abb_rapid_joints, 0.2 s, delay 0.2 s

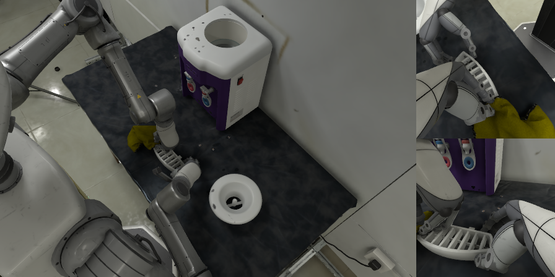R joints 8 33 -64 122 -17 -61 103, 441 -25 30, 11 56 -82, 98 -19 0, 39, tips 14 23 134, 25 77 136, 7 78 136, -12 71 131. L joints 89 36 -119 118 76 -41 2, 458 98 49, 0 51 -86, 18 85 50, 0, tips 17 -39 135, 26 -53 135, 7 -54 137, -11 -51 131. Torso joints 757. Base. Camera 100 -424 1088, 41 32 -85, 64 -77 1
T_ROB_R: MoveAbsJ [8.3,33.0,-64.1,121.7,-16.7,-60.8,102.9], vmax, fine, tool0;
T_ROB_R: g_MoveTo 38.7;
T_ROB_R: Set_thumb [14.0,22.6,134.2];
T_ROB_R: Set_index [24.9,77.3,136.0];
T_ROB_R: Set_middle [7.3,77.7,135.7];
T_ROB_R: Set_ring [-11.7,71.1,131.2];
T_ROB_L: MoveAbsJ [88.7,36.2,-118.7,117.8,76.1,-41.5,2.1], vmax, fine, tool0;
T_ROB_L: g_MoveTo 0.0;
T_ROB_L: Set_thumb [16.6,-39.0,134.6];
T_ROB_L: Set_index [26.4,-52.7,135.3];
T_ROB_L: Set_middle [6.9,-54.3,136.8];
T_ROB_L: Set_ring [-11.4,-50.9,131.1];
Set_torso [756.6];
Set_base [0.0,0.0,0.0];

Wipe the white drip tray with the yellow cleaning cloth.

T_ROB_R: MoveAbsJ [8.3,32.9,-64.1,121.8,-16.7,-60.9,102.9], vmax, fine, tool0;
T_ROB_R: g_MoveTo 23.7;
T_ROB_R: Set_thumb [14.0,40.6,130.2];
T_ROB_R: Set_index [23.1,67.2,133.9];
T_ROB_R: Set_middle [7.8,71.6,134.6];
T_ROB_L: MoveAbsJ [88.1,36.4,-118.7,118.8,74.2,-41.6,3.7], vmax, fine, tool0;
T_ROB_L: Set_thumb [21.5,-75.8,116.9];
T_ROB_L: Set_index [19.4,-33.3,125.5];
T_ROB_L: Set_middle [5.5,-41.0,129.4];
T_ROB_L: Set_ring [-11.3,-50.9,131.7];
Set_base [0.0,-0.1,0.0];
